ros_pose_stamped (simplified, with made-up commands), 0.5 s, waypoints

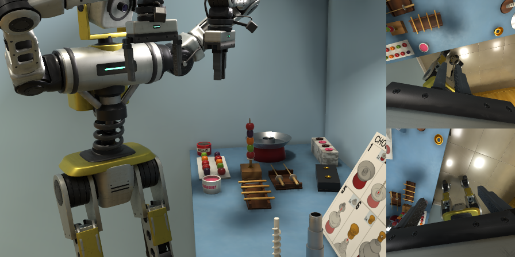R 342 0 458, 0 0 -100, 0 -100 0, 110. L 274 232 421, -3 -5 -100, 54 -84 2, 17. Base. Camera 1277 -470 586, -83 50 -25, 53 85 -5
right_pose: {position: {x: 0.3418, y: 0.0003, z: 0.4578}, orientation: {x: -1.000, y: 0.000, z: 0.000, w: 0.001}}
right_gripper: {position: 0.1100}
left_pose: {position: {x: 0.2737, y: 0.2317, z: 0.4213}, orientation: {x: 0.959, y: 0.283, z: -0.022, w: 0.017}}
left_gripper: {position: 0.0169}
base: {forward: 0.0000, left: 0.0000, turn_left: 0.000}

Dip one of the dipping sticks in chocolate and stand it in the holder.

right_pose: {position: {x: 0.3418, y: 0.0004, z: 0.4578}, orientation: {x: -1.000, y: 0.001, z: 0.000, w: 0.000}}
left_pose: {position: {x: 0.2699, y: 0.2670, z: 0.3597}, orientation: {x: 0.793, y: 0.606, z: -0.060, w: 0.019}}
